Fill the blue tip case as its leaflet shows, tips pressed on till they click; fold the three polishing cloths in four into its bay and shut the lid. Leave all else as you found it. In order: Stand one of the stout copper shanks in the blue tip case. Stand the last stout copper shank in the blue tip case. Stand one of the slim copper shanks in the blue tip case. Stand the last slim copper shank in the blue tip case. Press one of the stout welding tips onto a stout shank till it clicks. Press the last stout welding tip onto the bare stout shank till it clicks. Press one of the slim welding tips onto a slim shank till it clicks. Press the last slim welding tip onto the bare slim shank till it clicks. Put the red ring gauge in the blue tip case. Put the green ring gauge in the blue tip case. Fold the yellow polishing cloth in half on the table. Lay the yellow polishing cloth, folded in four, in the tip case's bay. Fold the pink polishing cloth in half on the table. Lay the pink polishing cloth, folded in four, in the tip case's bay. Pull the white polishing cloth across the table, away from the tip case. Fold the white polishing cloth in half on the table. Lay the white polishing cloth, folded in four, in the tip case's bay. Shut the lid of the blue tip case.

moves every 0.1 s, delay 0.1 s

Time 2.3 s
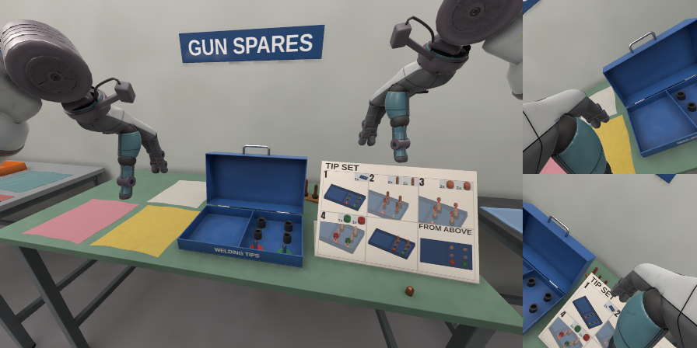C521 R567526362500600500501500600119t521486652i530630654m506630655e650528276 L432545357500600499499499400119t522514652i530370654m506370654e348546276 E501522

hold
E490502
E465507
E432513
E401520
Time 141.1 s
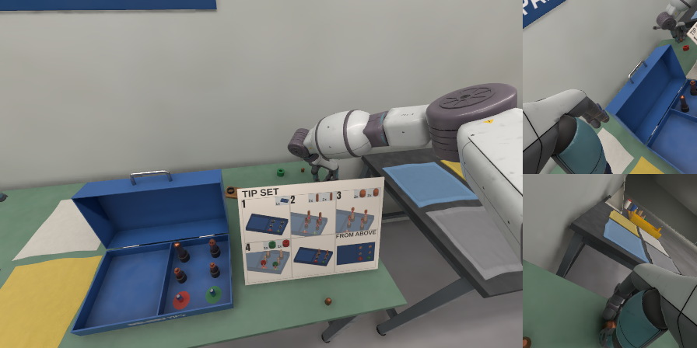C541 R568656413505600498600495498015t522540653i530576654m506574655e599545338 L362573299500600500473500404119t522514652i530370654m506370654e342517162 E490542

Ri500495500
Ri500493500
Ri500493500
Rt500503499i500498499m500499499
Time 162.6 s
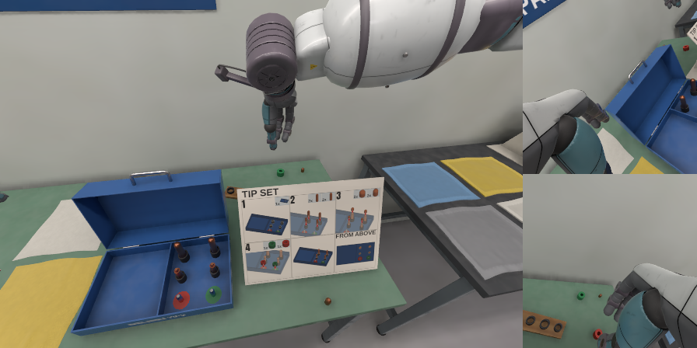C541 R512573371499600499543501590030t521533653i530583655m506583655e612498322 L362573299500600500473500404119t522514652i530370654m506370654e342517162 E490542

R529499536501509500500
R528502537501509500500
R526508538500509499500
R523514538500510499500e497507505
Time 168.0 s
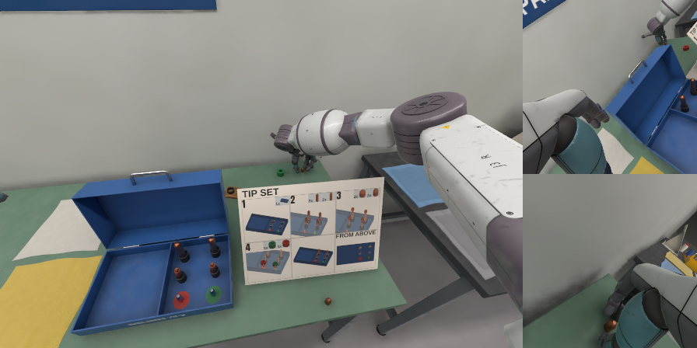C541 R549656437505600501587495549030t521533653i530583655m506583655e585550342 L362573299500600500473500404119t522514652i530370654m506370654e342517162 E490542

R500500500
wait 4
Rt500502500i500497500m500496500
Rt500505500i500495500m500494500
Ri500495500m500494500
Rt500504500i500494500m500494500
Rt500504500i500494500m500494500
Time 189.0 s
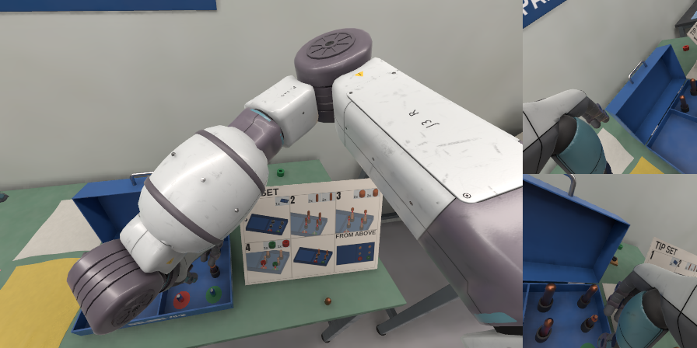C541 R463624303499600500549500587029t521533653i530582654m506583654e531525342 L362574299500600500473500404119t522514652i530370654m506370654e342518162 E490542

R521502498500516499500e508505502
R521501498500516499500e507495501
R521501498499515499500e504486498
R521501498499515499500e507489499
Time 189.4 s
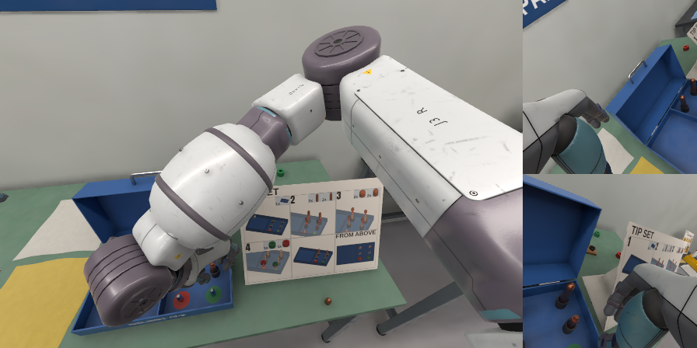C541 R472625302499600500568500573029t521533653i530582654m506583654e534525343 L362573299500600500473500404119t522514652i530370654m506370654e342518162 E490542

R522502498500516499500
R524503498500516500500
R527504498499516500500
R531505499499516499500
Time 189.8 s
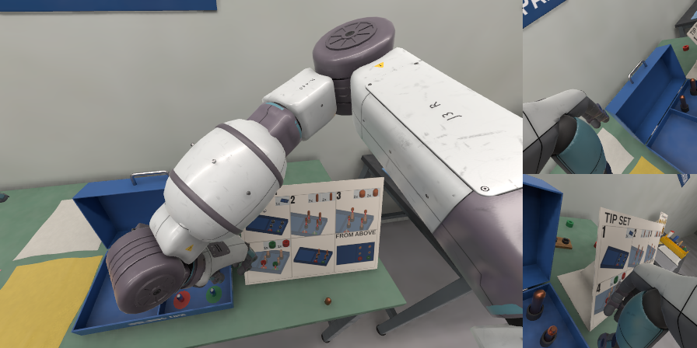C541 R481625302499600500583500556029t521533653i530582654m506583654e540523344 L362574299500600500473500404119t522514652i530370654m506370654e342518162 E490542

R532506498500515499500
R532506497500515499500e530512503
R532506497500516500500e535516502
R532506498500516500500e537514501
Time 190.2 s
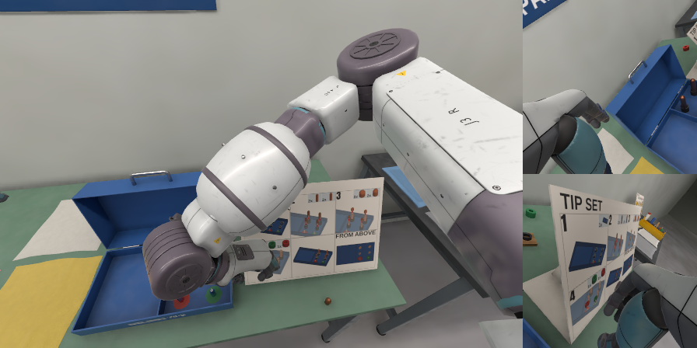C541 R495628301499600500594500535029t521533653i530582654m506583654e552527345 L362574299500600501473501404119t522514652i530370654m506370654e342518162 E490542

R533506498499515499500e536509499
R533506498499515499500
R533506498500515499500
R535507497500513499500
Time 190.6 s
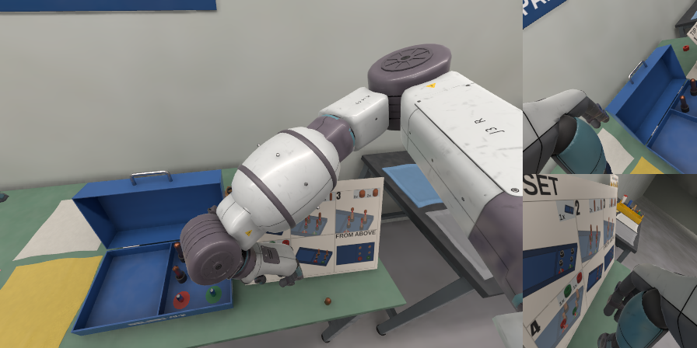C541 R508630300499600500599501513029t521533653i530582654m506583654e568532345 L362574299500600501473501404119t522514652i530370654m506370654e342518162 E490542

R537508497499511498500
R540509496499509498500e539504491
R542510496499507498500e540503489
R542510496499506498500e541504487
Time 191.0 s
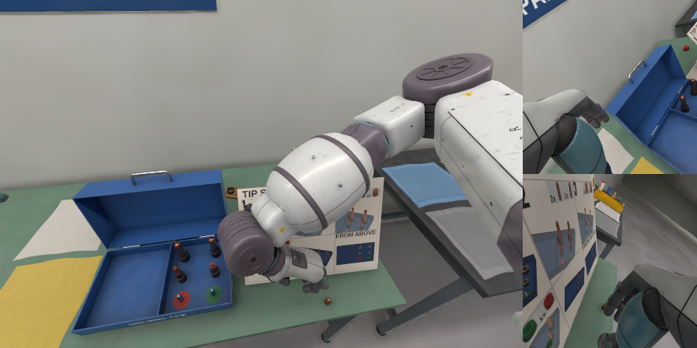C541 R524634299501600499600499496029t521533653i530582654m506583654e585534342 L362574299500600501473501404119t522514652i530370654m506370654e342518162 E490542

R541511496499505497500e539504487
R535514497499504497500
R527516497499503498500
R517514498
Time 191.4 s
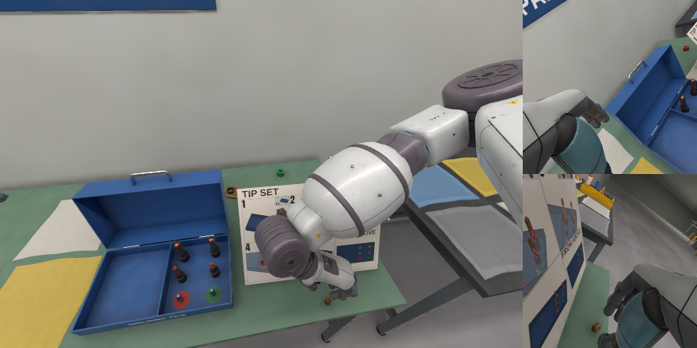C541 R541638297503600498599496488029t521533653i530582654m506583654e602536336 L362573299500600501473501404119t522514652i530370654m506370654e342518162 E490542

R509509499
R504505499
hold
hold
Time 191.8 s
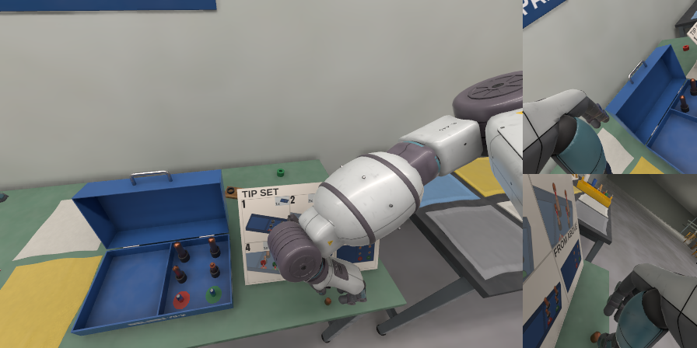C541 R547643296504600497599495487029t521533653i530582654m506583654e606539334 L362573299500600500473500404119t522514652i530370654m506370654e342518162 E490542

hold
R500502500
R500506500
R499512500500501500500
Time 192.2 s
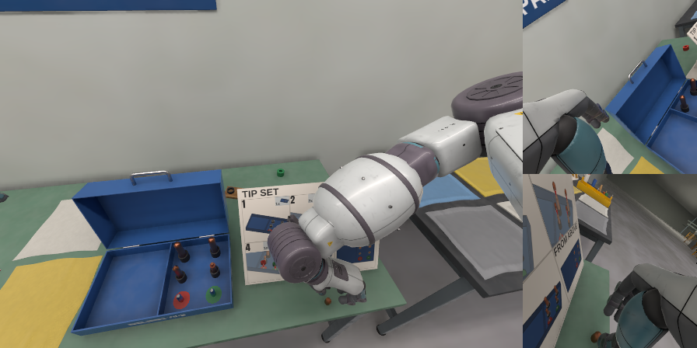C541 R547644296504600497599495487029t521533653i530582654m506583654e606539334 L362574299500600500473500404119t522514652i530370654m506370654e342518162 E490542

R499517499
R499520500e492512503
R499519500
R500514499501500499500
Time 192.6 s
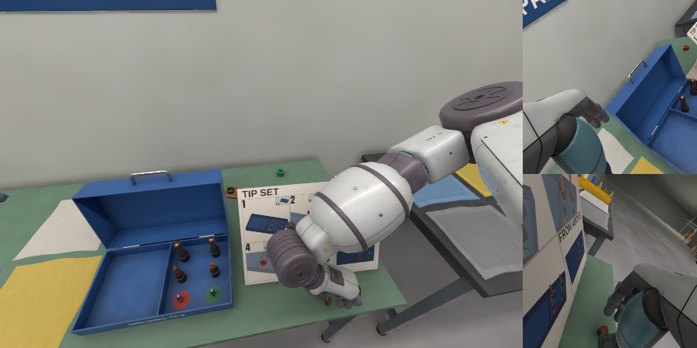C541 R546651296505600497599495486029t521533653i530582654m506583654e604544335 L362573299500600500473500404119t522514652i530370654m506370654e342518162 E490542

R500509500
R500504500
hold
hold
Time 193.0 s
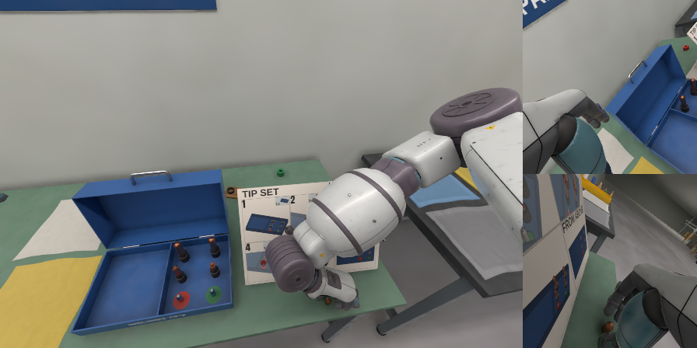C541 R546654296505600498599494486029t521533653i530582654m506583654e602547336 L362573299500600500473500404119t522514652i530370654m506370654e342518162 E490542

hold
R500501500
R500502500
R500503499
R500502499499500501500
R500502500
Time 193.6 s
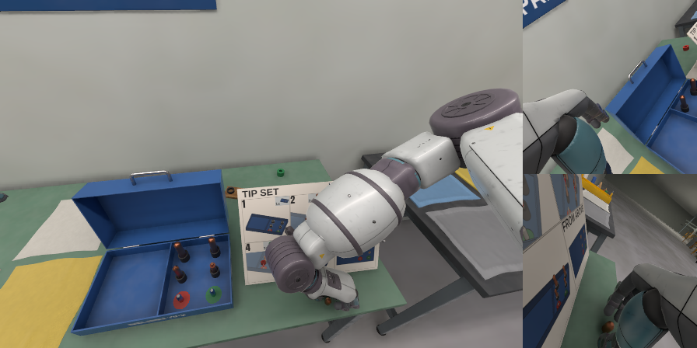C541 R546655296505600498599494486029t521533653i530582654m506583654e602547336 L362573299500600500473500404119t522514652i530370654m506370654e342518162 E490542

R500502500
R500502500
R500502500
R500502500
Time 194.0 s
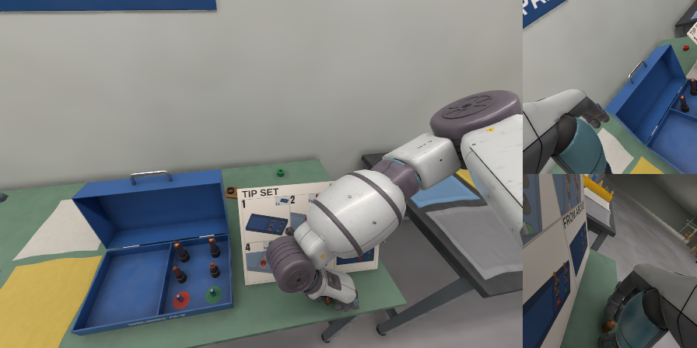C541 R546656296504600497599495486029t521533653i530582654m506583654e603548336 L362573299500600500473500404119t522514652i530370654m506370654e342518162 E490542

R500502500
hold
hold
hold
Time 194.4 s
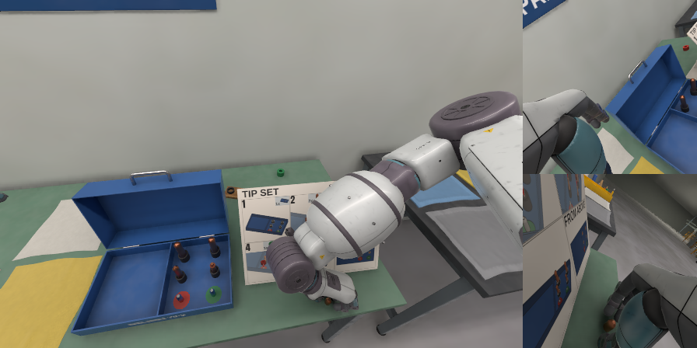C541 R546656296504600497599495486029t521533653i530582654m506583654e603548336 L362573299500600500473500404119t522514652i530370654m506370654e342518162 E490542

Rt500503500i500498500m500497500
Rt500504500i500497500m500496500
Rt500504500i500497500m500496500
Rt500504500i500496500m500495500
Ri500496500m500496500
Rt500503500i500496500m500495500
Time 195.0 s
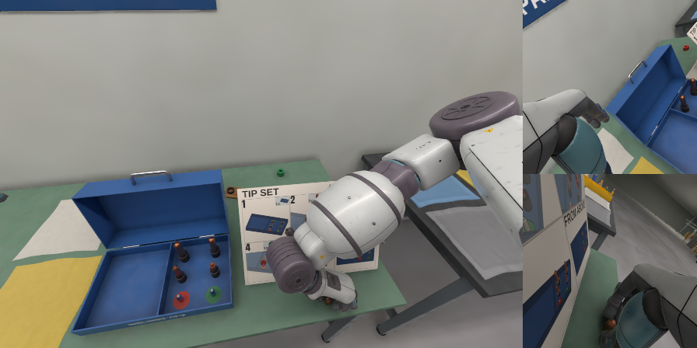C541 R546656296504600497599495486020t521538653i530579654m506578654e603548336 L362573299500600500473500404119t522514652i530370654m506370654e342518162 E490542

Rt500503500i500496500m500495500
Rt500503500i500496500m500495500
Rt500503500i500496500m500495500
Rt500503500i500496500m500495500
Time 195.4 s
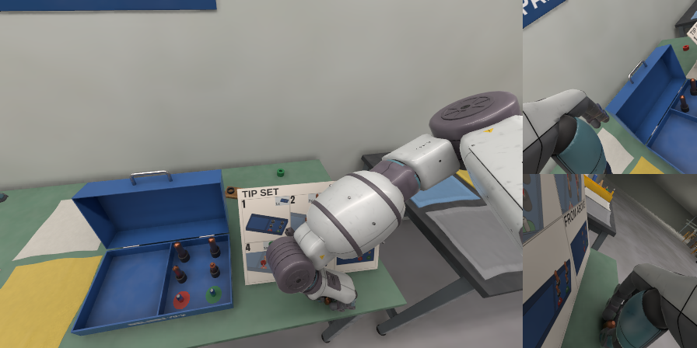C541 R546656296504600497599495486011t522541653i530574654m506572654e603548336 L362573299500600500473500404119t522514652i530370654m506370654e342518162 E490542

Rt500499500i500496500m500498500
Rt500502499i500499499
Rt500507498i500497499m500499499
Rt501512497i499496498m500498498
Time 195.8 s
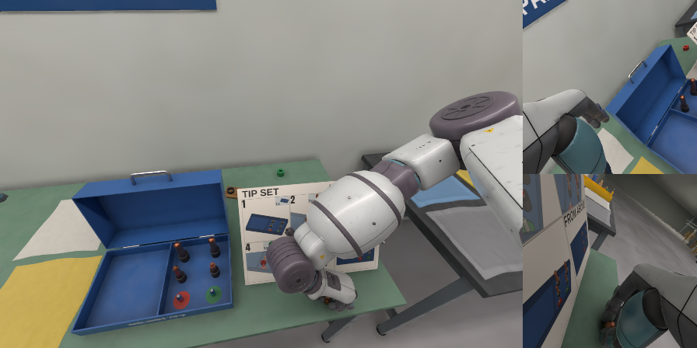C541 R546656296504600497599495486008t522541653i530571655m506569655e603548336 L362573299500600500473500404119t522514652i530370654m506370654e342518162 E490542

Ri499494498m500497498
Ri499493498m500496498
Rt500507498i500494498
Rt500506499i500495499m500497499
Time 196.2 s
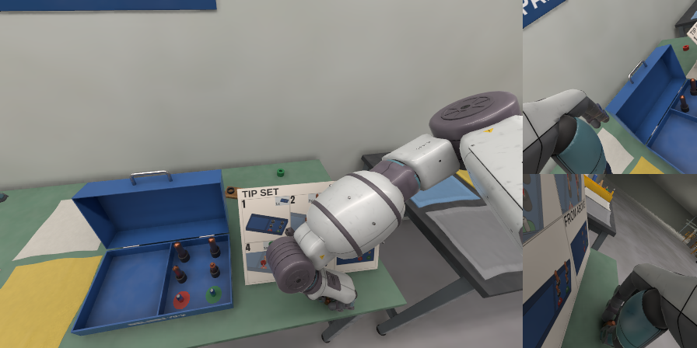C541 R546656296504600497599495486005t522544653i530571654m506569654e603548336 L362573299500600500473500404119t522514652i530370654m506370654e342518162 E490542

hold
Rt500506498
R500498500i500496498
R500496500
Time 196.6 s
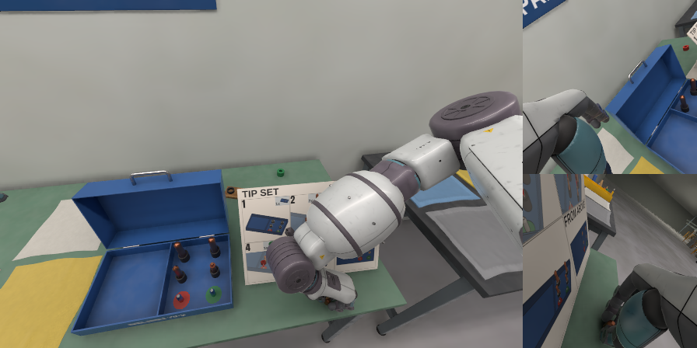C541 R546656296504600497599495486006t522544653i530571655m505569654e603548336 L362573299500600500473500404119t522514652i530370654m506370654e342518162 E490542

R500493500
R500491500
R500489500
R500489500
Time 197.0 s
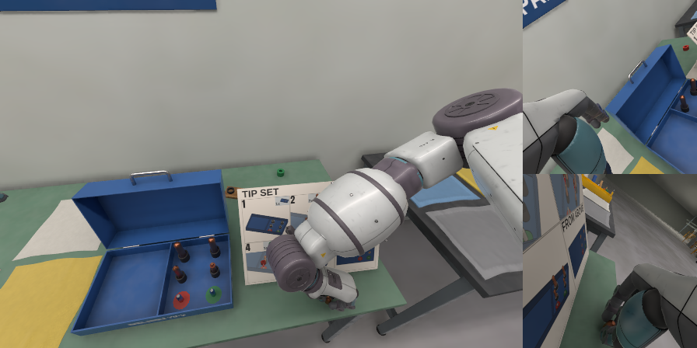C541 R546654296504600497599495486006t522544653i530571654m505569654e603546336 L362573299500600500473500404119t522514652i530370654m506370654e342518162 E490542

R500490500
R500493500
R500495500
hold
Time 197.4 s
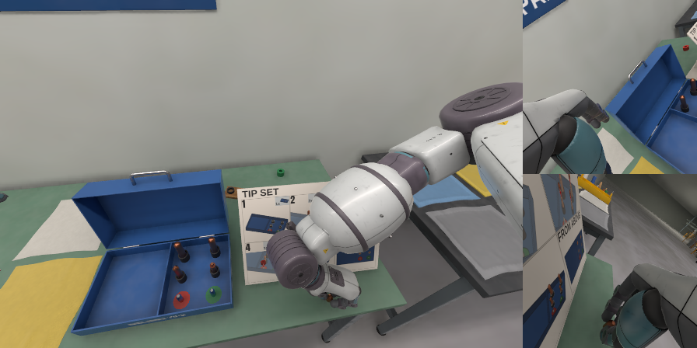C541 R546650296504600497599495486006t522544653i530571654m505569654e605544335 L362573299500600500473500404119t522514652i530370654m506370654e342518162 E490542

R500499500
hold
hold
R499495500
R497489500e497491501
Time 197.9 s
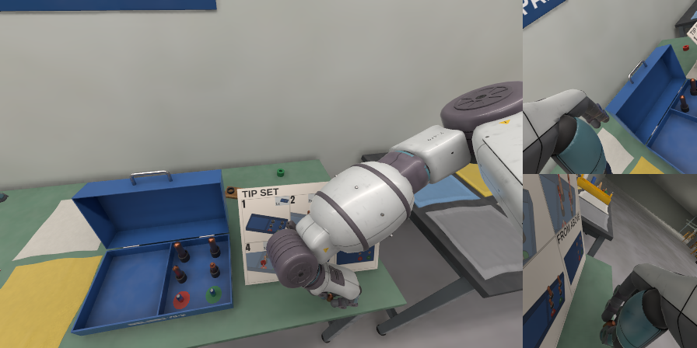C541 R546649296504600497599495486006t522544653i530571654m505569654e605544335 L362573299500600500473500404119t522514652i530370654m506370654e342518162 E490542

R494481501e496485502
R489475501500499500500e494481504
R480474502500497501500
R471477503501495501500t500508498i500495499m501497499
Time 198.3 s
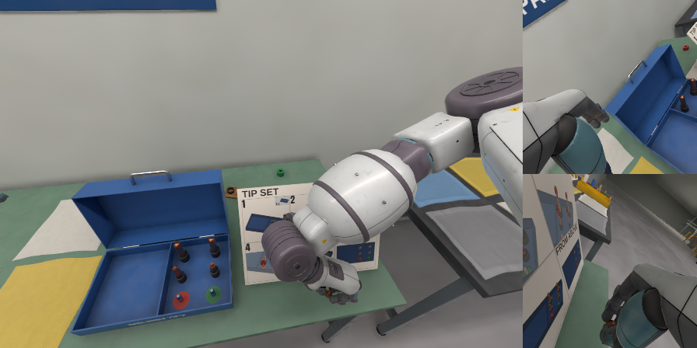C541 R543640296504600497599496487006t522544653i530571654m505569654e603538336 L362573299500600500473500404119t522514652i530370654m506370654e342518162 E490542

R463483505501494501500t500509498
R459487505501494502500t500510497i499494498m501496498
R458488505501493502500e459493512
R459489505501492502500e458491510
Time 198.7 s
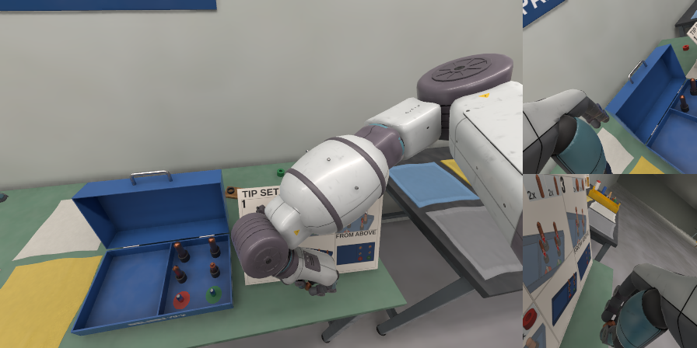C541 R527633298502600499600498496005t522544653i530570654m506569654e589534341 L362573299500600500473500404119t522514652i530370654m506370654e342518162 E490542

R462490504500490502500e462491508
R465492503500488502500e464492506
R469493503500486501500e461483504
R471493503500485501500e457474500
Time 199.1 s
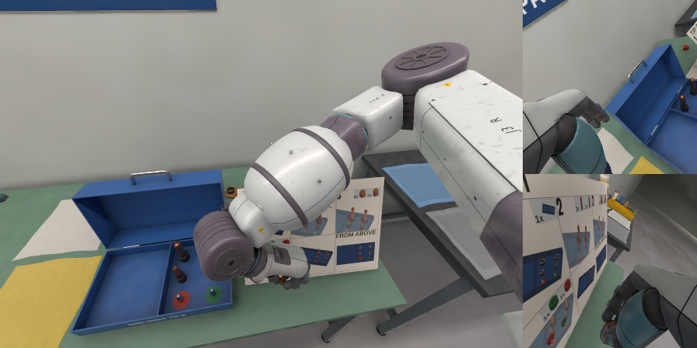C541 R511629299500600500599500512005t522544653i530570654m506569654e572531344 L362573299500600500473500404119t522514652i530370654m506370654e342518162 E490542

R471494503500485500500e462478500
R471494503500485501500e469488499
R472495503500484501500e473493499
R473495503500484501500
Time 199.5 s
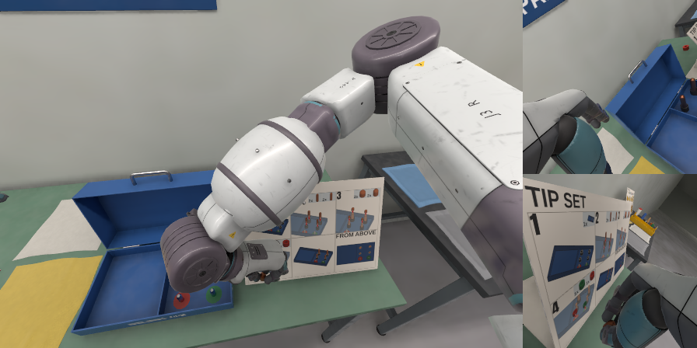C541 R499626301500600500594500534005t522544653i530570654m506569654e556523345 L362574299500600500473500404119t522514652i530370654m506370654e342518162 E490542

R472495503501484500500
R472494502501485500500
R473495502500485501500
R476496503500484501500
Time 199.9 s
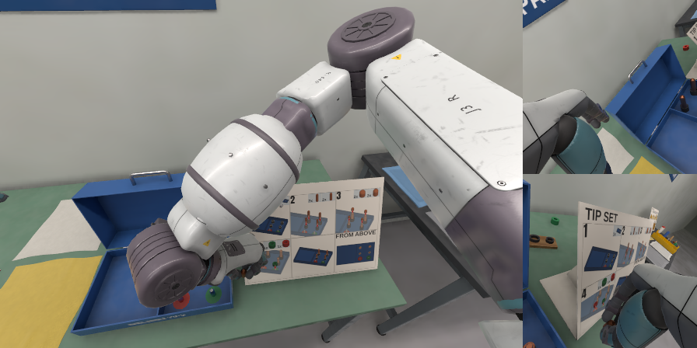C541 R487624302501600500584499554005t522544653i530570654m506569654e544520344 L362573299500600500473500404119t522514652i530370654m506370654e342518162 E490542

R481497504500484501500
R485498503500484500500
R487499503500485500500
R486499503501485501500e492490497
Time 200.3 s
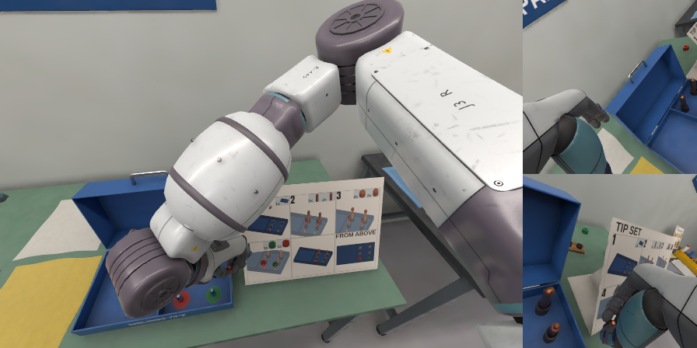C541 R479623303501600499569500572005t522544653i530570654m506569654e538518342 L362573299500600500473500404119t522514652i530370654m506370654e342518162 E490542

R486499503501484501500
R486498502500484501500
R487498503500485500500
R487499503500485501500e503503501
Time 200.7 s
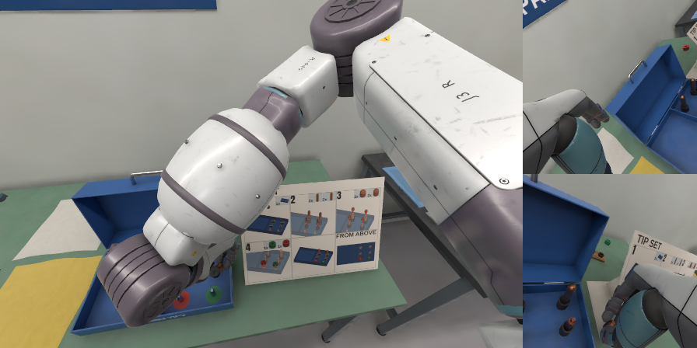C541 R473622304500600500550500586005t522544653i530570654m506569654e535514341 L362573299500600500473500404119t522514652i530370654m506370654e342518162 E490542

R486499503500484501500e505504502
R487499503500484501500
R487500504500485500500
R488501504500485500500
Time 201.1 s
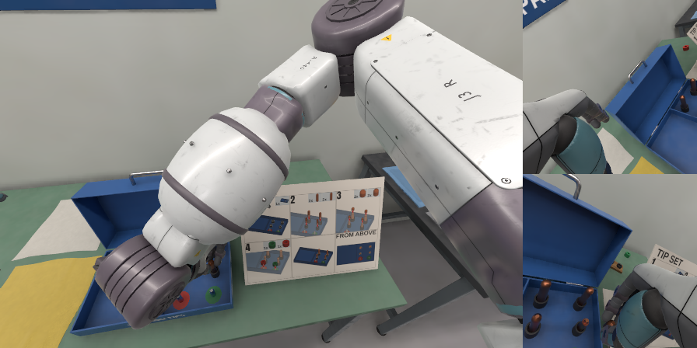C541 R467622305500600500529500596005t522544653i530570654m506569654e536513341 L362573299500600500473500404119t522514652i530370654m506370654e342518161 E490542

R492503506501484500500
R496507508502484500500
R498510510503485500500e512508504
R499512511503486500500e516521506
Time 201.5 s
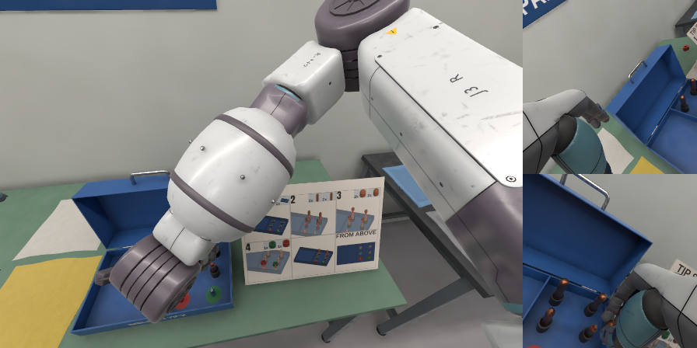C541 R464624308502600502506498600005t522544653i530570654m506569654e537511341 L362573299500600500473500404119t522514652i530370654m506370654e342518162 E490542

R500516509502490500500e518532508
R500520507501493500500e516537508
R499517504e512533506
R500513502e509526504
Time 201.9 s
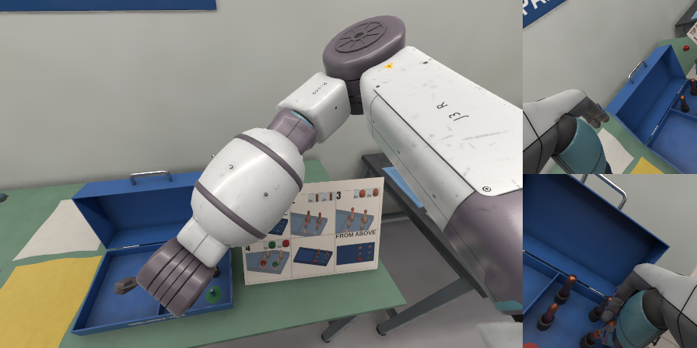C541 R463631312502600505492496600005t522544653i530571654m506569654e543522344 L362573299500600500473500404119t522514652i530370654m506370654e342518162 E490542

Re504514501
R500503499
hold
hold
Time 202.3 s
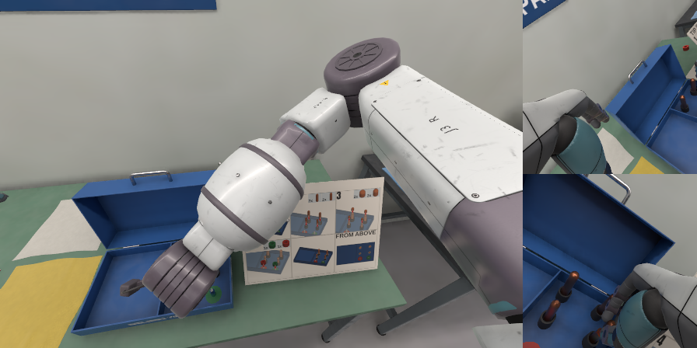C541 R463634312502600505492495600005t522544653i530571654m506569654e545530345 L362573299500600500473500404119t522514652i530370654m506370654e342518162 E490542

hold
R500501501
hold
R500502500
R500502500501500501500
R500502500
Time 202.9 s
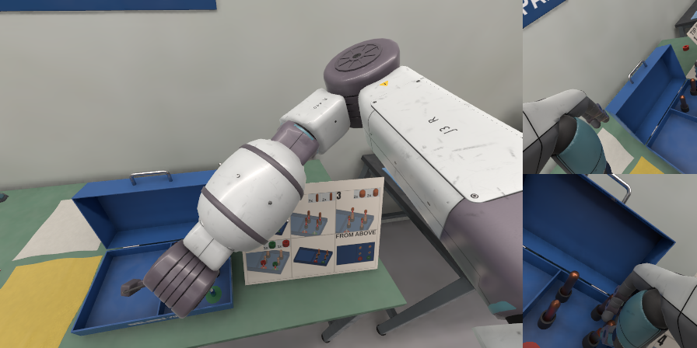C541 R463634312501600505492495600005t522544653i530571654m506569654e545530345 L362573299500600500473500404119t522514652i530370654m506370654e342518162 E490542

R501502500
R501502500
R500502501
R500502501500500501500
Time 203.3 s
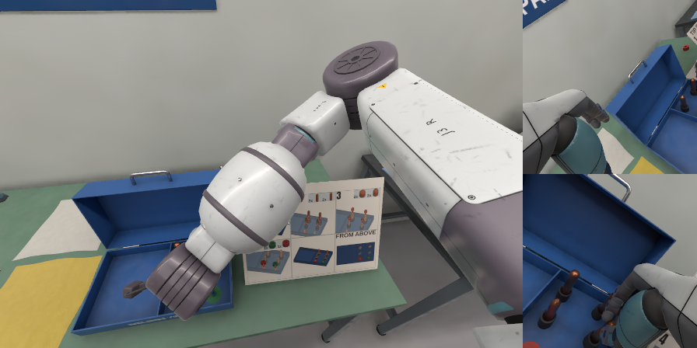C541 R463635312501600506493494600005t522544653i530571654m506569654e545531345 L362573299500600500473500404119t522514652i530370654m506370654e342518162 E490542

R500502500
R501503500
hold
R500502500
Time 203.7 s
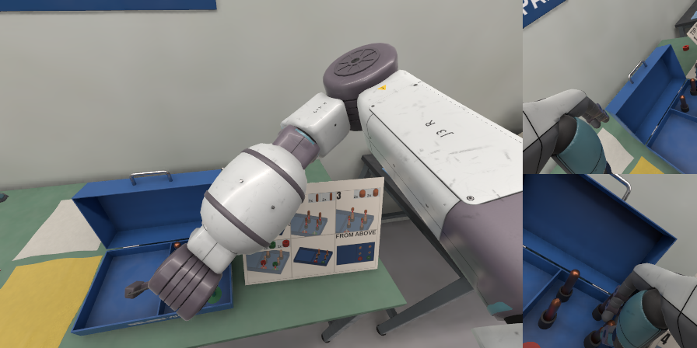C541 R463636313500600506493494600005t522544653i530571654m506569654e546532345 L362573299500600500473500404119t522514652i530370654m506370654e342518162 E490542

R500502500
R500503500
hold
R500502500
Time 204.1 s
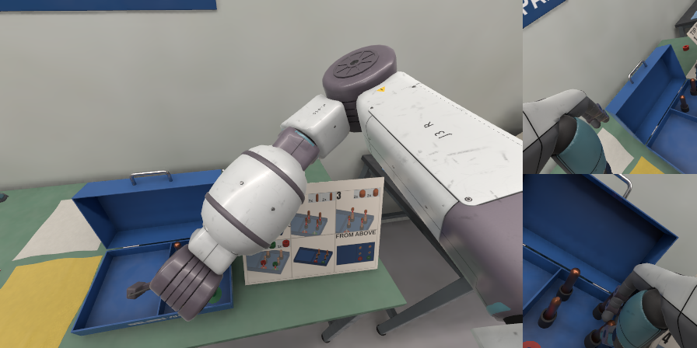C541 R463637313500600506493494600005t522544653i530571654m506569654e546532345 L362573299500600500473500404119t522514652i530370654m506370654e342518162 E490542

R500502500
R500502500
R499502500
R500503500
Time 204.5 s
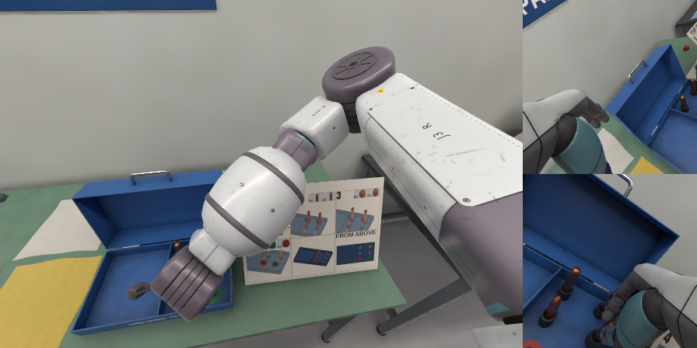C541 R463638313500600506493494600005t522544653i530570654m506569654e545533345 L362573299500600500473500404119t522514652i530370654m506370654e342518162 E490542

R500503500
R500503500
R500500500
hold
